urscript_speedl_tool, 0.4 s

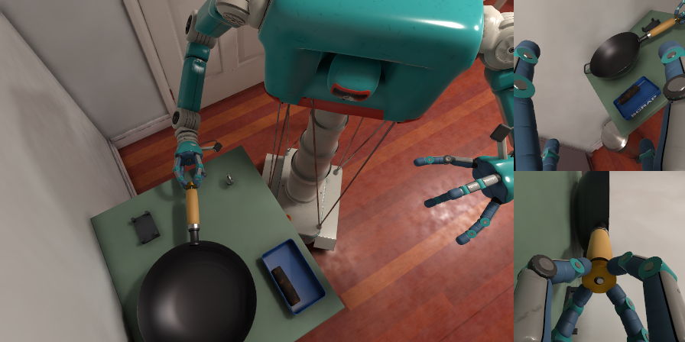R -177 814 346, 16 0 -99, -70 -71 -11, 24, tips 0 -19 121, 19 0 121, 0 18 121, -19 0 121. L 327 510 190, -90 34 -29, -35 -13 93, 126, tips 0 73 123, 73 0 123, 0 -73 123, -73 0 123. Camera 881, 1 90 43, 100 -1 0

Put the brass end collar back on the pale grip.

speedl(in_tool([0.001, -0.001, 0.011, 0.00, 0.00, 0.00]), a=5) # right
rq_move(238) # right
set_thumb([0.000, 0.000, 0.000]) # right
set_index([0.000, 0.000, 0.000]) # right
set_middle([0.000, 0.000, 0.000]) # right
set_ring([0.000, 0.000, 0.000]) # right
speedl(in_tool([0.000, 0.000, 0.000, 0.00, 0.00, 0.00]), a=5) # left
rq_move(0) # left
set_thumb([0.000, 0.000, 0.000]) # left
set_index([0.000, 0.000, 0.000]) # left
set_middle([0.000, 0.000, 0.000]) # left
set_ring([0.000, 0.000, 0.000]) # left
